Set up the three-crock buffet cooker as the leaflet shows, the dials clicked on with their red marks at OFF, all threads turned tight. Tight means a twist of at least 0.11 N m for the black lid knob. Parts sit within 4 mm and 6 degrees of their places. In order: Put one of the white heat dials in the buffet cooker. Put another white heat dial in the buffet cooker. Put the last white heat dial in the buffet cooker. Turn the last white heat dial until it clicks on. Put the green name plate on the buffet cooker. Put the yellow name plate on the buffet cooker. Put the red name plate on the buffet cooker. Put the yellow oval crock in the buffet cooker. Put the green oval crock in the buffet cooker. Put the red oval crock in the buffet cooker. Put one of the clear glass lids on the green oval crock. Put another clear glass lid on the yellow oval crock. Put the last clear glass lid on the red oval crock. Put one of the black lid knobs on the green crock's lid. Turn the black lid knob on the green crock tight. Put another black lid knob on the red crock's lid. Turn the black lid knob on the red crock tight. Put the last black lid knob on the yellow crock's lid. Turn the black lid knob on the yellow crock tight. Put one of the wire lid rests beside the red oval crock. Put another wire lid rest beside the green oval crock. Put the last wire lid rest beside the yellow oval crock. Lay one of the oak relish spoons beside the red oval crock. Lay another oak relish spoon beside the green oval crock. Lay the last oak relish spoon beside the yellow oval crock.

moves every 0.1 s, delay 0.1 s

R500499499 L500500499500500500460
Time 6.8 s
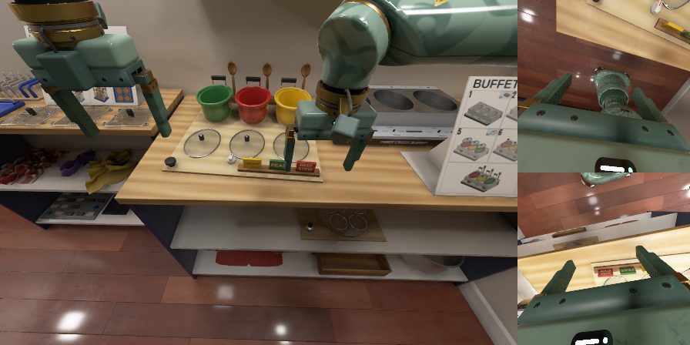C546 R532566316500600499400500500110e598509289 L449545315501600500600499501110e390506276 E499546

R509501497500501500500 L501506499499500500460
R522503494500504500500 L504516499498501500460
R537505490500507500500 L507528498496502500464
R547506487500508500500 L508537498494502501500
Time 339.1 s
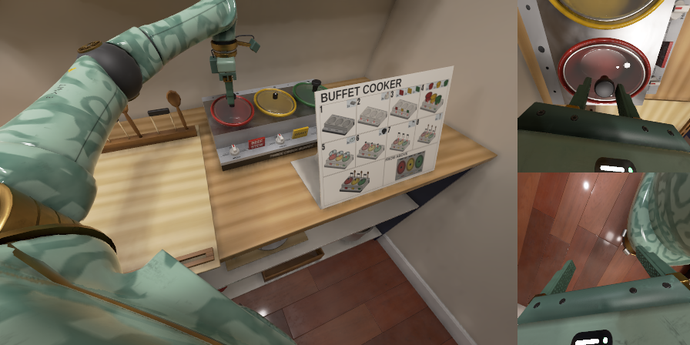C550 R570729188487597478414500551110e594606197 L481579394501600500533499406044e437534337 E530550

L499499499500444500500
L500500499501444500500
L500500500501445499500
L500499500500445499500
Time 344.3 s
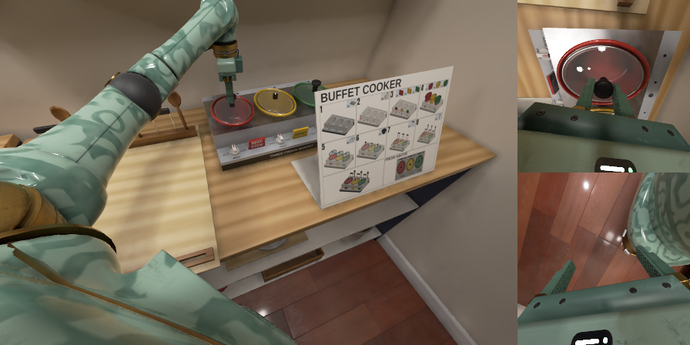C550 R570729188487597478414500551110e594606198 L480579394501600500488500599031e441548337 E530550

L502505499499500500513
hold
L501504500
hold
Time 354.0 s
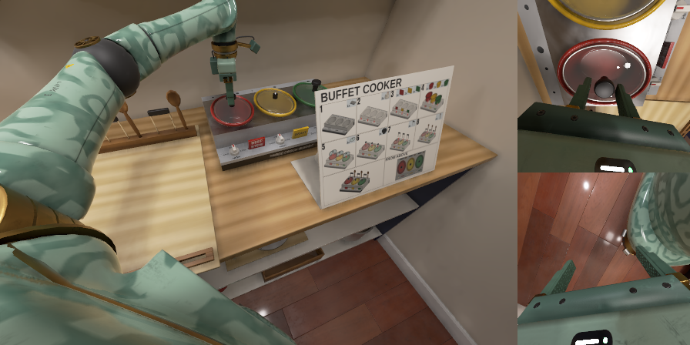C550 R570729188487597478414500551110e594605197 L480579394501600500533499406044e436533337 E530550

L499500500501445500500
L500499500500444500500
L500499499500445499500
L500499500500445499500
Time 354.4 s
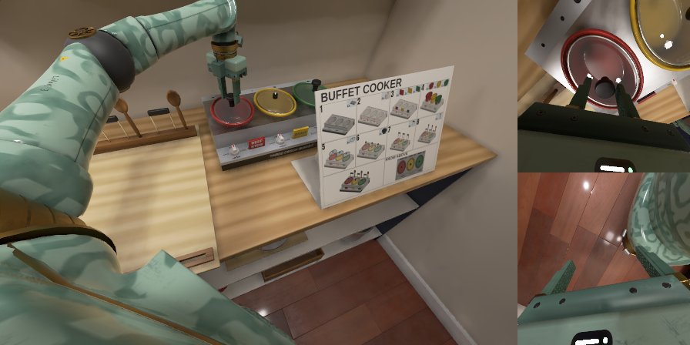C550 R570729188487597478414500551110e594605197 L480579394501600500592499461044e436530336 E530550

L499499500500444500500
L500499500500444500500e502490499
L500500499500444500500
L500499499500444499500
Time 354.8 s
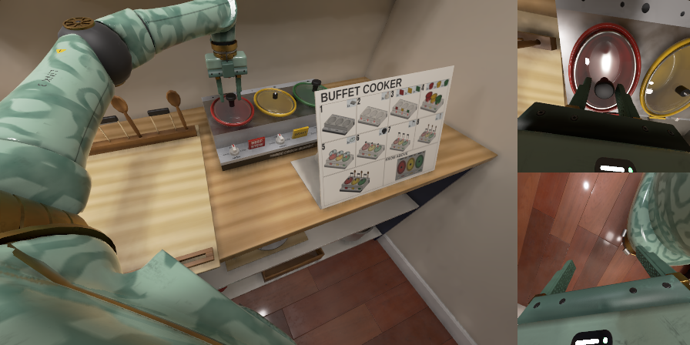C550 R570729188487597478414500551110e594606197 L480579394501600500591499542044e436527336 E530550

L500499500501444500500
L500499500500448500500
L500499500500467500500
hold
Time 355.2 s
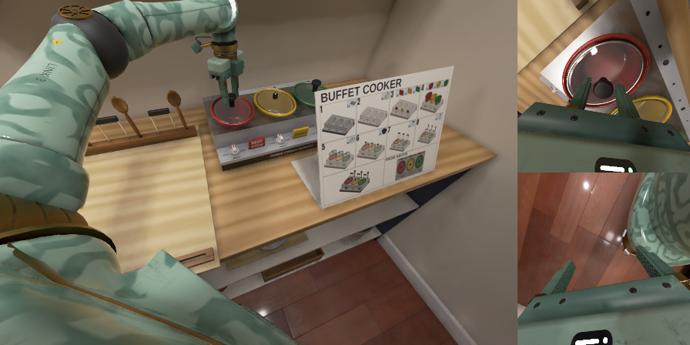C550 R570729188487597478414500551110e594606197 L480579394501600500535500594044e437524336 E530550

hold
hold
L500499499500500500460
L499500499500500500460
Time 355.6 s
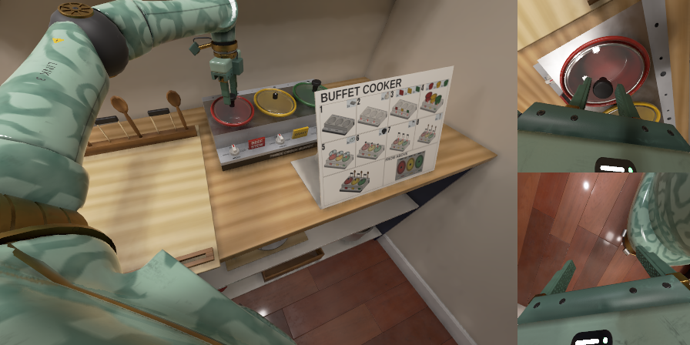C550 R570729188487597478414500551110e594606197 L480579394501600500532500595041e437524336 E530550

L499500500500500500467
hold
L500500499500512500500
L500501499500532500500e499502500
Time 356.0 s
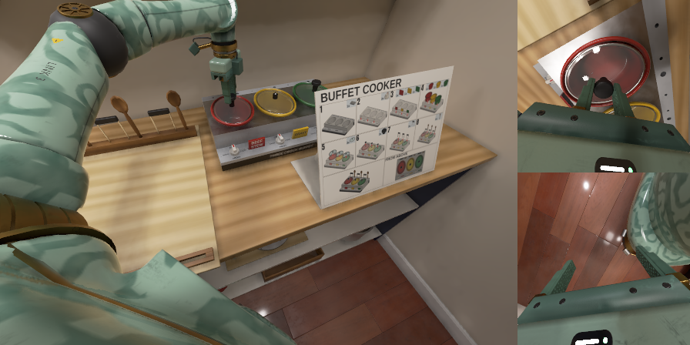C550 R570729188487597478414500551110e594606197 L480579394501600500534500594031e436525336 E530550

L500501499500546500500
L500502499500551500500
L500503499500552500500
L500503499500552500500
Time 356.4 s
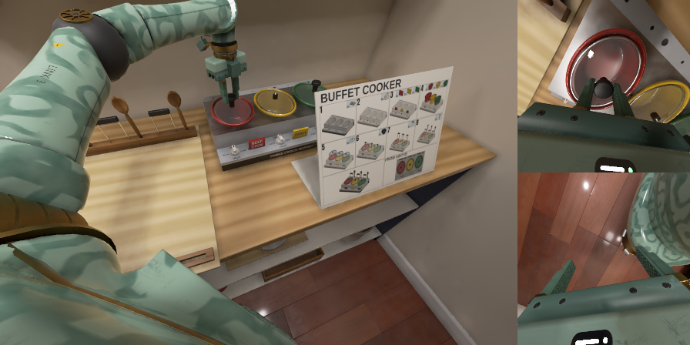C550 R570729188487597478414500551110e593606198 L481579394501600500585499552031e436527336 E530550

L499504499499551501500
L499505499499552501500
L499505499500552501500
L499506499500551501500
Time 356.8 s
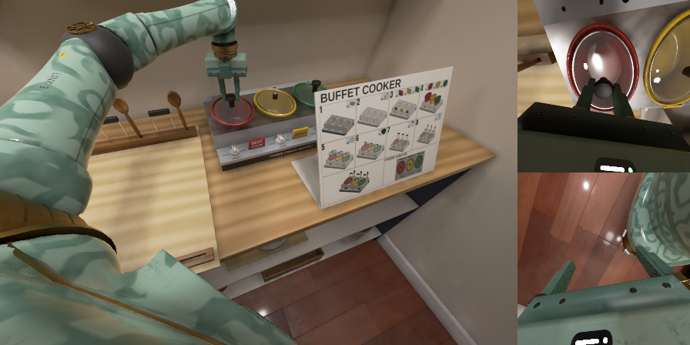C550 R570729188487597478414500551110e593606198 L481579394502600500598498479031e436531337 E530550

L498507499499551501500
L498507499499551501500e499507500
L498508499500551501500
L498509499500551501500
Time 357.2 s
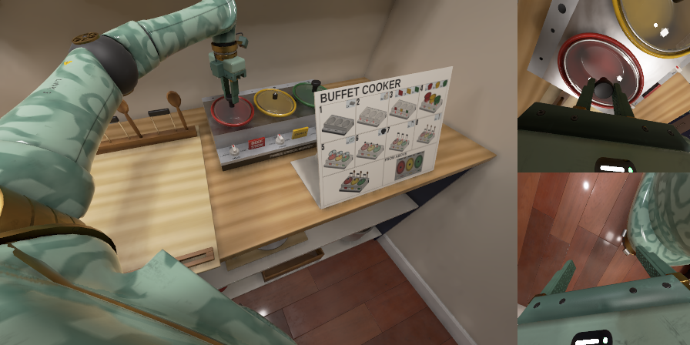C550 R570729188487597478414500551110e594606197 L481579394502600500555499416031e436533337 E530550

L498509499500540501500
L497509500500520501500
hold
L497509500
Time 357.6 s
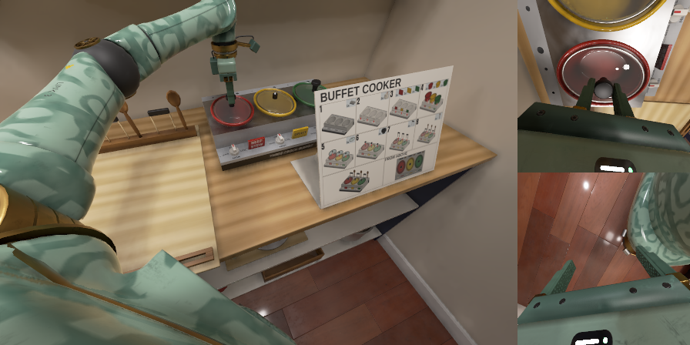C550 R570729188487597478414500551110e594606198 L481579394502600500512500401031e436535337 E530550

hold
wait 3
L497509500500503501500
L497509500500505501500
hold
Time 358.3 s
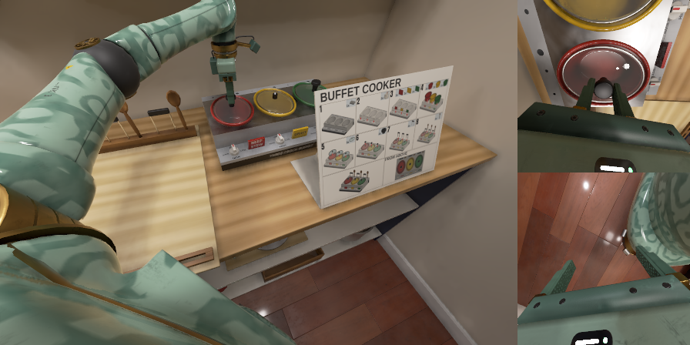C550 R570729188487597478414500551110e594606198 L481579394502600500509500400031e436535337 E530550

hold
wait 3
L497509500500502501500
L497509500500503501500
hold
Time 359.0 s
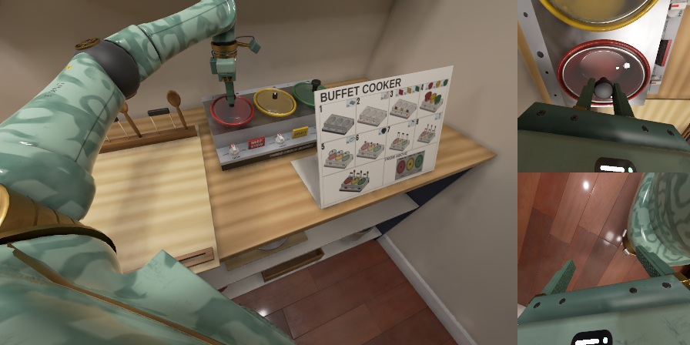C550 R570729188487597478414500551110e594606198 L481579394502600500506500400031e436535337 E530550

hold
hold
hold
hold
L497509500500501501513
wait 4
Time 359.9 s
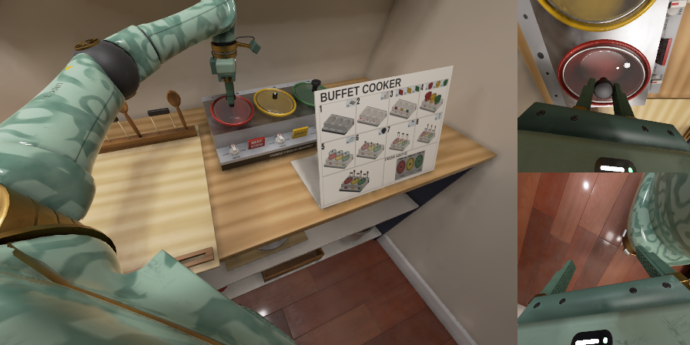C550 R570729188487597478414500551110e594605197 L480581394502600500506500400044e435536337 E530550

hold
L501491498500499500500
L501481498
L502476494500494500500
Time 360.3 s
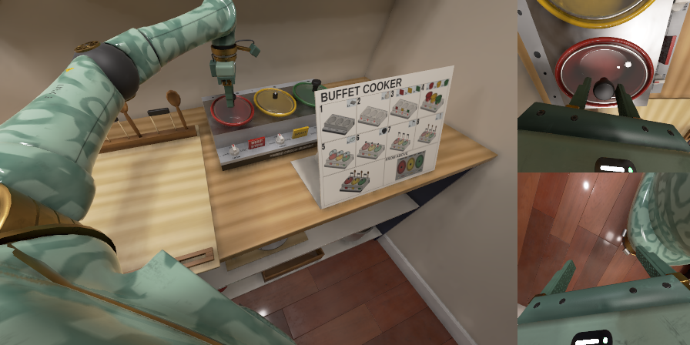C550 R570729188487597478414500551110e594605197 L480579393502600500506500400044e436534337 E530550

L503477487500487501500
L503480483499483501500
L503481482499481500500
L503482481499480500500
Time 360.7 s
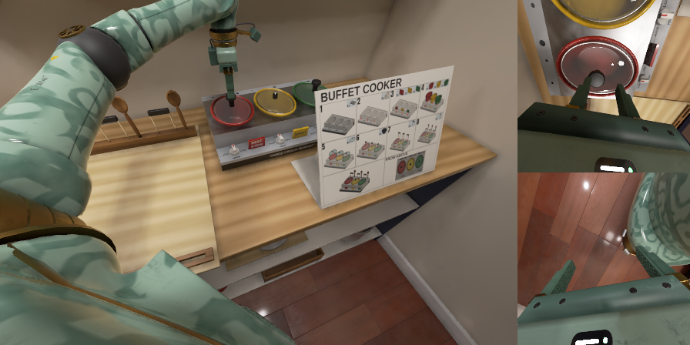C550 R570729188487597478414500551110e594605197 L482569388501600500525500403044e432528336 E530550

L503482480499481500500
L504481480499480500500
L504481481498480501500
L504481480498480501500
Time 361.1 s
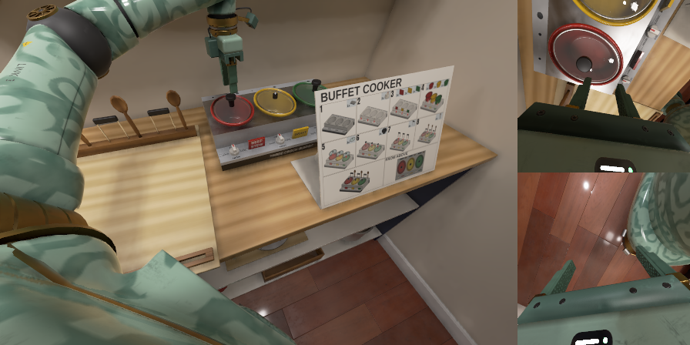C550 R570729188487597478414500551110e594605197 L483562380500600499552499415044e429522334 E530550

L504481480499481500500
L504481481499481500500
L503482482499482500500
L503484483499483500500
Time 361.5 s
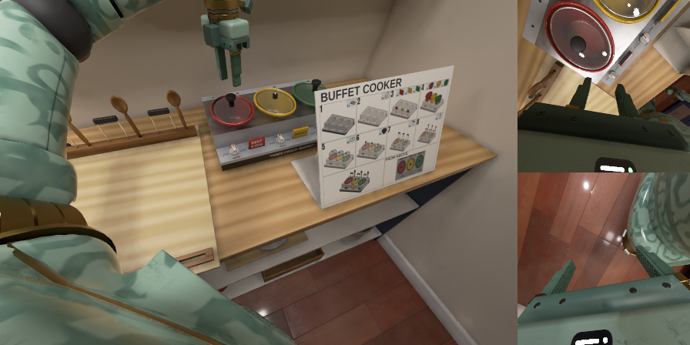C550 R570729188487597478414500551110e594605197 L485554371500600497574498433044e427515331 E530550

L503487486499486500500
L502491491499492501500
hold
L500499499500499500500
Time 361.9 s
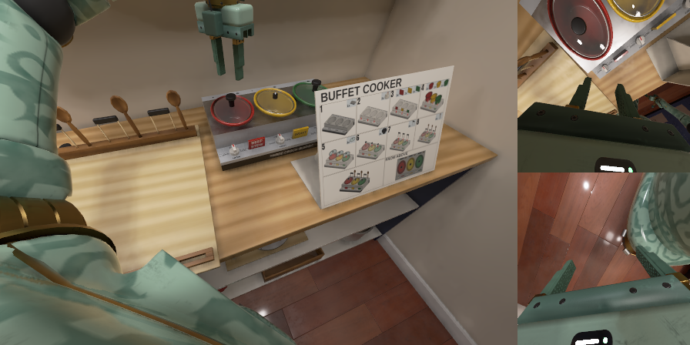C550 R570729188487597478414500551110e594605197 L486549366500600497585498447044e427511330 E530550

L500500500
hold
B498501500
B494504499
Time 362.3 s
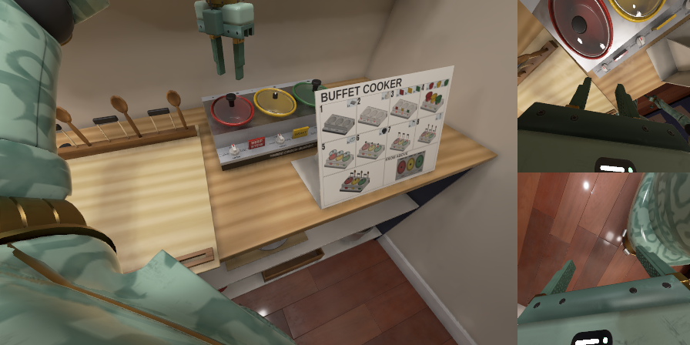C550 R570729188487597478414500551110e594605197 L486549366500600497585498447044e427511330 E530550

B489508498
B483513496
B477517495
B472521494
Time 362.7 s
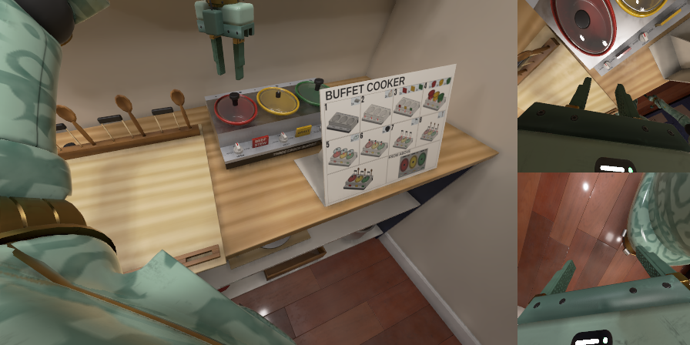C550 R570729188487597477414500551110e592605196 L486549366500600496585498447044e425511329 E530550

B467525494
B463528493
B460530492
B457532492
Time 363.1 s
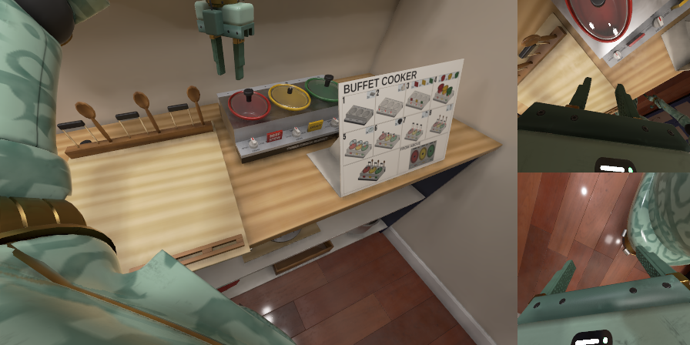C550 R570729188487597478414500551110e592605196 L486549366500600497585498447044e425511329 E530550

B455533491
B454534491
B455534491
B455534491
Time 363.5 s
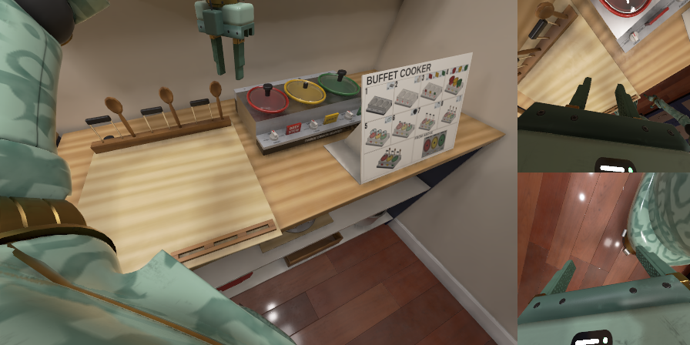C550 R570729188487597478414500551110e592605196 L486549366500600497585498447044e425511329 E530550

B456533491
B459530492
B462528493
L501500500 B465526493
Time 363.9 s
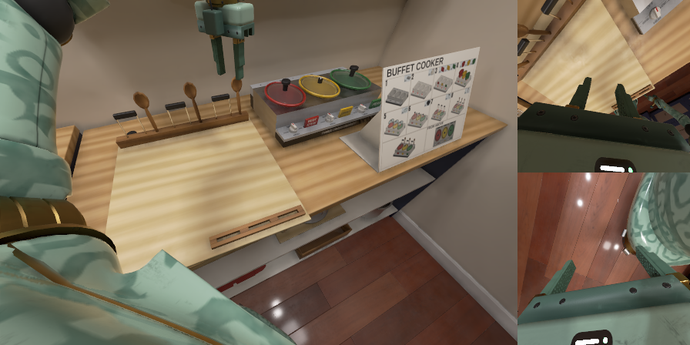C550 R570729188487597478414500551110e592605196 L486549366500600497585498447044e425511329 E530550

B470523494
B475519495
B481514496
B486510497
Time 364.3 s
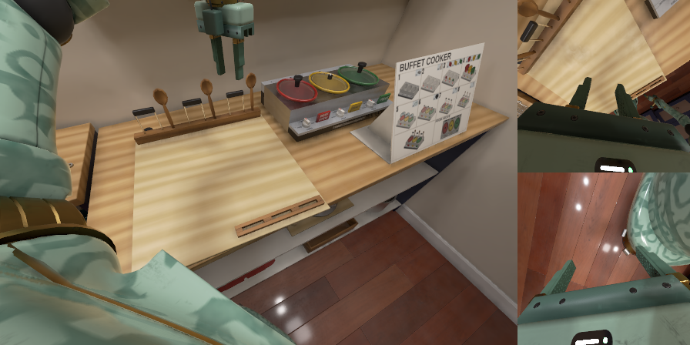C550 R570729188487597478414500551110e594606197 L486549366500600497585498447044e427511330 E530550

B492506499
hold
hold
hold
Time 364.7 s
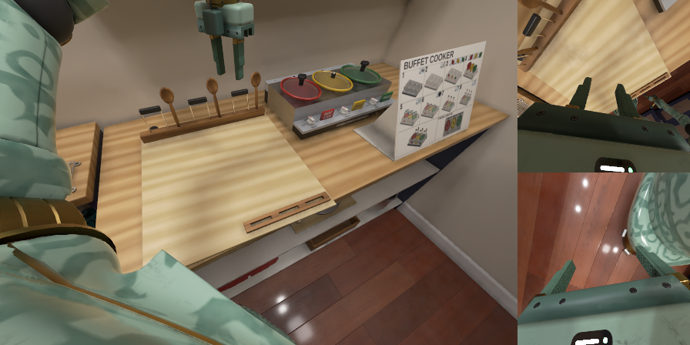C550 R570729188487597478414500551110e594605197 L486549366500600497585498447044e427511330 E530550

hold
hold
hold
hold
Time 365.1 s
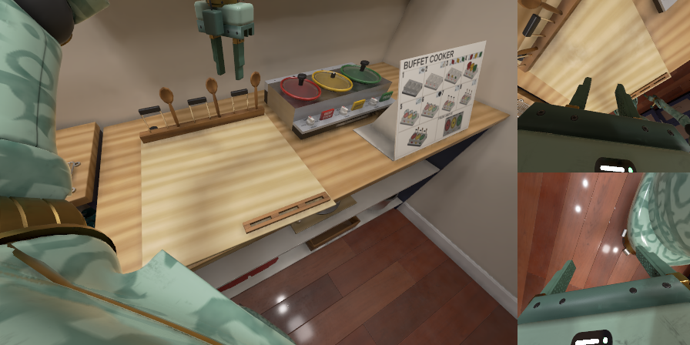C550 R570729188487597478414500551110e594605197 L486549366500600497585498447044e427511330 E530550

L489504500500496500500
L477508502500492500500
L465512503499488500500
L458515504499485500500
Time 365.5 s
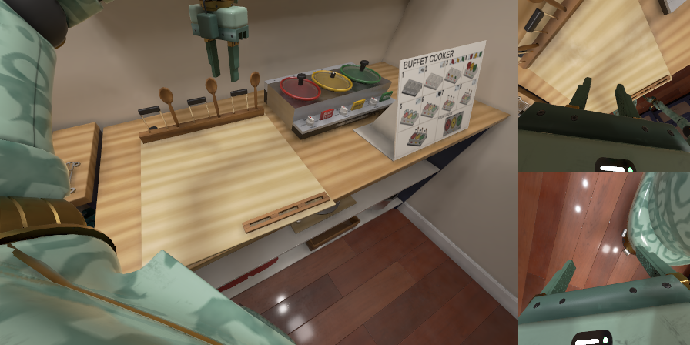C550 R570729188487597478414500551110e594605197 L479551367500600497589498454044e420514328 E530550

L456516504499483501500
L456516504499484501500
L456516504499484501500
L456516504500484501500
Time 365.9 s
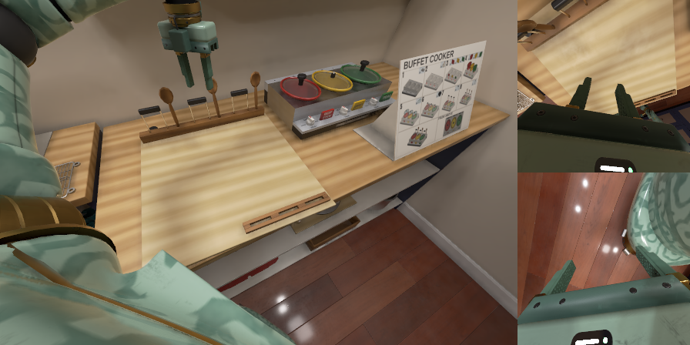C550 R570729188487597478414500551110e594605197 L460559369501600495597498477044e407520323 E530550

L456515503500484501500
L456515503499484500500
L456516504499484500500
L456517504499484501500
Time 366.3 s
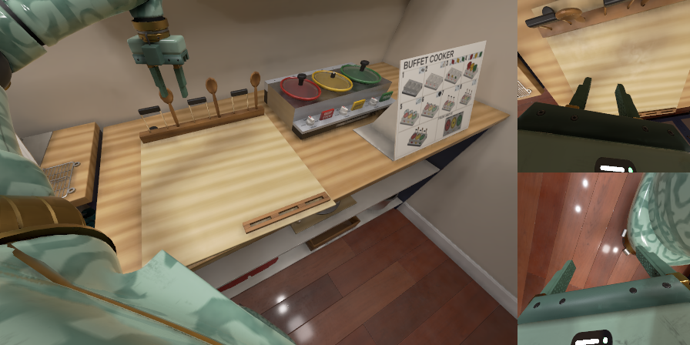C550 R570729188487597478414500551110e594605197 L442565371502600494600498501044e397527317 E530550

L456516505499484501500
L457515506500484501500
L458514511500486501500
L460512517500488501500
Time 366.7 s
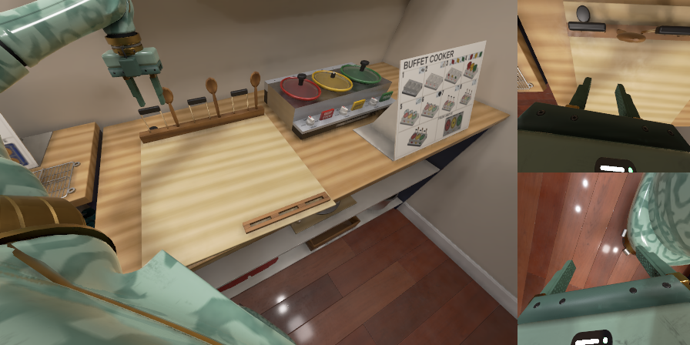C550 R570729188487597478414500551110e594605197 L423573374503600494597499525044e391532313 E530550

L464509525500490501500
L469506531500493501500
L476503533500496501500
L483501531
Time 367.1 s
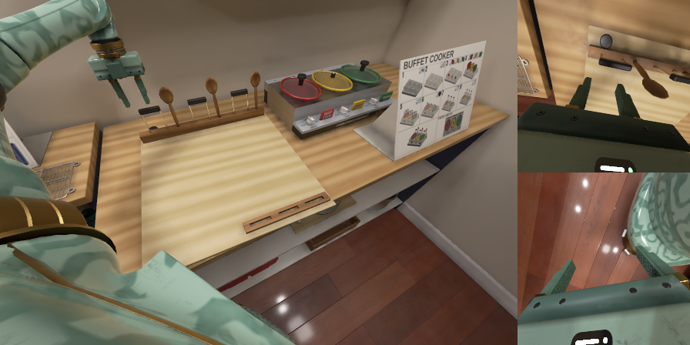C550 R570729188487597478414500551110e594605197 L408577386503600493593500538044e399530320 E530550

L490499523
L494499515
L498499508
hold
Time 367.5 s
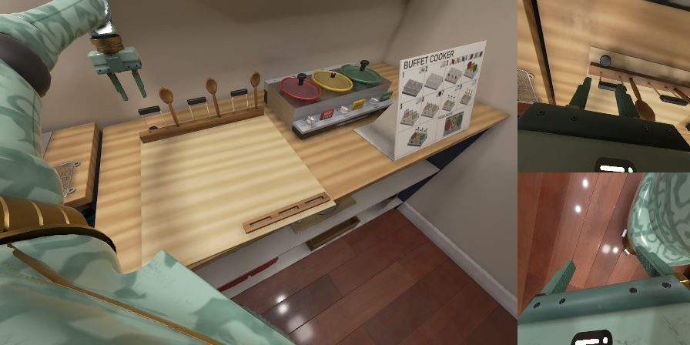C550 R570729188487597478414500551110e594605197 L404577394503600493592500538044e409529326 E530550

hold
hold
L500499500
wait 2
L500499500500477502500
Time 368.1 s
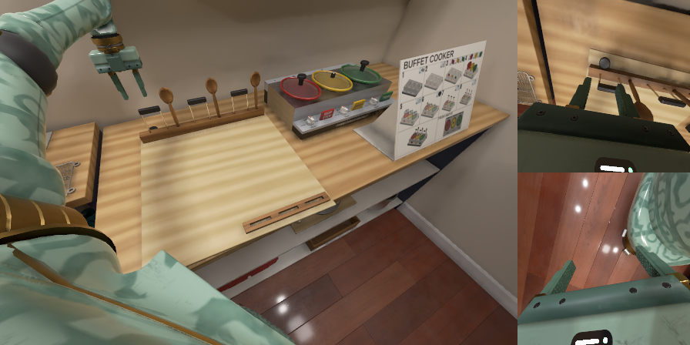C550 R570729188487597478414500551110e594605197 L404577395503600493592500538044e409529326 E530550

L500499500500454503500
L500499500499445504500
L500500499499445504500
L500500499499446504500
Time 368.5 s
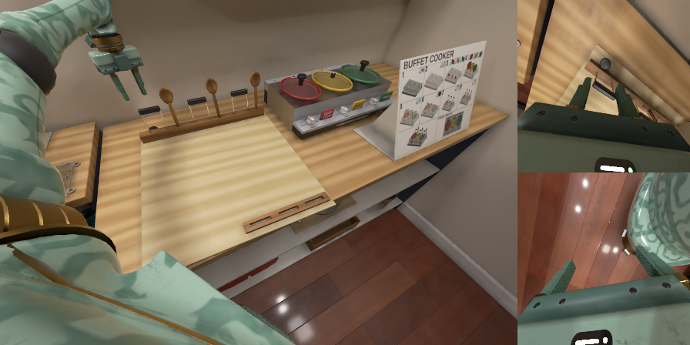C550 R570729188487597478414500551110e594605197 L404577395502600493552504586044e409528327 E530550

L500499499500448503500
L500499500500468502500
L500500500500488501500
L500500500
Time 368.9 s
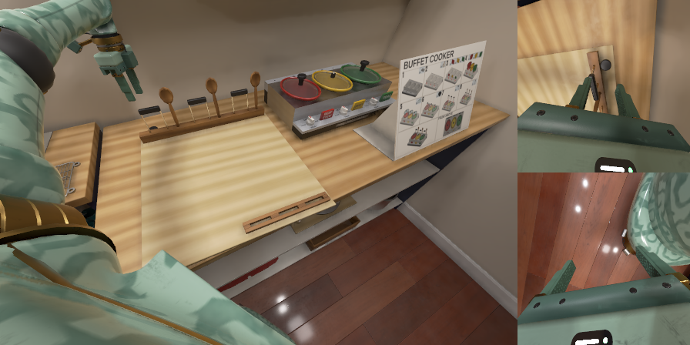C550 R570729188487597478414500551110e594605197 L404577395503600493494507600044e409528327 E530550

hold
hold
L500499499500523498506
L500500499501545497500
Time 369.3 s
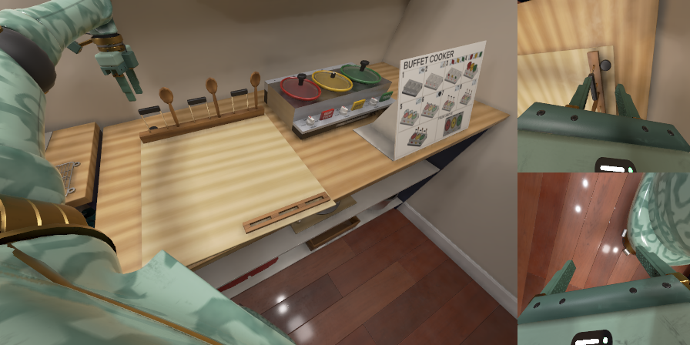C550 R570729188487597478414500551110e594605197 L404577395503600493507506600049e409528326 E530550

L500500500501553496500
L500499500500554496500
L500500500500555496500
L500501499501551497500
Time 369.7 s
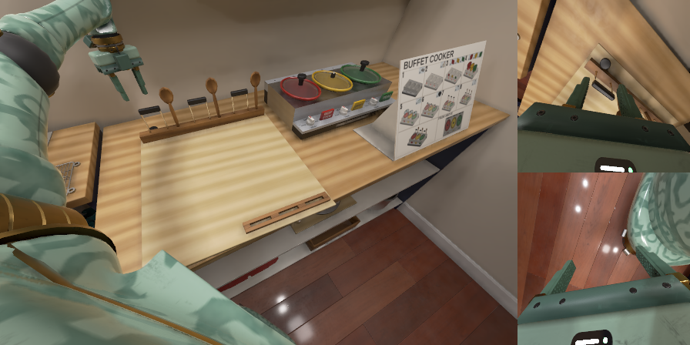C550 R570729188487597478414500551110e594605197 L404577395503600493577502564050e409530327 E530550

L499507499500532497500
L498514499499511498500
L499518500e500504501
L499521500
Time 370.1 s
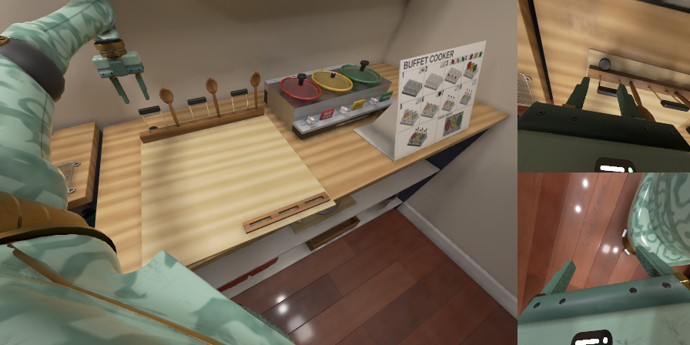C550 R570729188487597478414500551110e594605197 L403582395504600492592500539050e409532327 E530550

L500527499
L500533500
L500536501500500499500
L500536501
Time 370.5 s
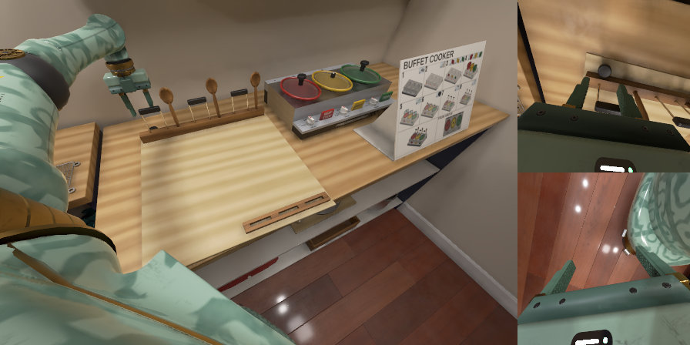C550 R570729188487597478414500551110e594605197 L404596395504600492592499539050e409537327 E530550

L499535500
L500532500
L500524500
L500516500
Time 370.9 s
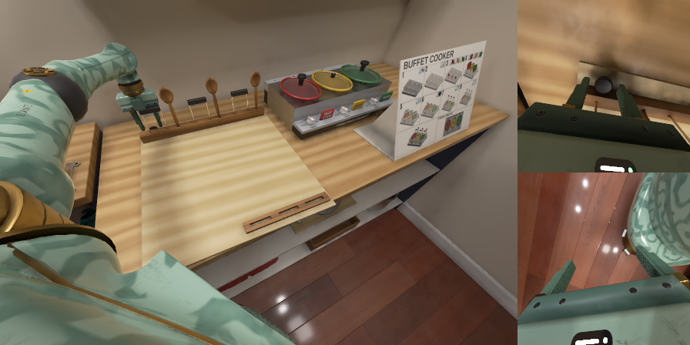C550 R570729188487597478414500551110e594605197 L404610395505600492592499539050e411544328 E530550

L500507500
L500501500
hold
hold
L500500500500500500460
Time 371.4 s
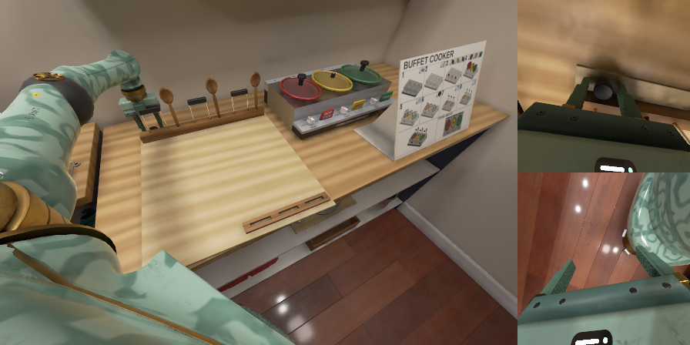C550 R570729188487597478414500551110e594605197 L404612395505600492592499539050e412545329 E530550

L500500500500500500460
L500499499500500500464
L500499499
hold
